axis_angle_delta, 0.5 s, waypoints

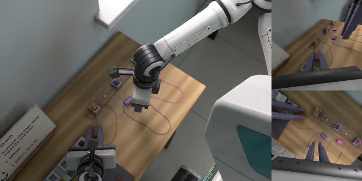R 418 -131 45, 2 8 -100, 50 -86 -6, 16. L 479 11 17, 52 -57 -64, -74 -67 0, 19. Base. Camera 220 162 907, 25 -35 -90, -78 -63 2

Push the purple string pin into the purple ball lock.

right position: -3.1 -4.1 -1.5; rotation: -0.13 0.06 -0.99 32.1
left position: 0.0 0.0 -0.1; rotation: 0.86 0.48 -0.18 0.1; gripper: 0.0
base: 0.0 0.0 0.0
